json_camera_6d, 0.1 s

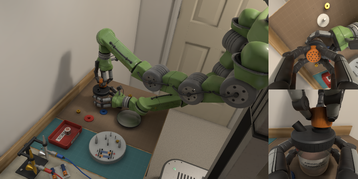R -190 30 1213, -93 -22 30, 38 -53 76, 73, tips 18 -44 146, 18 45 146, -18 46 146, -18 -45 146. L -166 -42 1177, -13 79 60, 60 54 -58, 12, tips 20 14 145, 18 -14 145, -18 -15 145, -18 18 145. Base. Camera 828, 12 -79 -60
{"right": {"position": [-0.190, 0.030, 1.213], "rotation": [0.010, -0.821, -0.571, 0.376, -0.526, 0.763], "gripper": 0.073, "thumb": [0.018, -0.044, 0.146], "index": [0.018, 0.045, 0.146], "middle": [-0.018, 0.046, 0.146], "ring": [-0.018, -0.045, 0.146]}, "left": {"position": [-0.166, -0.042, 1.177], "rotation": [0.785, -0.285, 0.550, 0.605, 0.544, -0.582], "gripper": 0.012, "thumb": [0.020, 0.014, 0.145], "index": [0.018, -0.014, 0.145], "middle": [-0.018, -0.015, 0.145], "ring": [-0.018, 0.018, 0.145]}, "base": [0.000, 0.000, 0.000]}

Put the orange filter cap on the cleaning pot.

{"right": {"position": [-0.191, 0.030, 1.213], "rotation": [0.009, -0.822, -0.570, 0.375, -0.525, 0.764], "gripper": 0.058, "thumb": [0.018, -0.014, 0.141], "index": [0.019, -0.001, 0.133], "middle": [-0.017, 0.000, 0.133], "ring": [-0.017, 0.001, 0.132]}, "left": {"position": [-0.167, -0.040, 1.179], "rotation": [0.968, -0.035, 0.247, 0.216, 0.610, -0.762], "gripper": 0.000, "thumb": [0.017, -0.010, 0.133], "index": [0.023, 0.023, 0.121], "middle": [-0.013, 0.024, 0.120], "ring": [-0.013, -0.020, 0.123]}, "base": [0.000, 0.000, 0.000]}
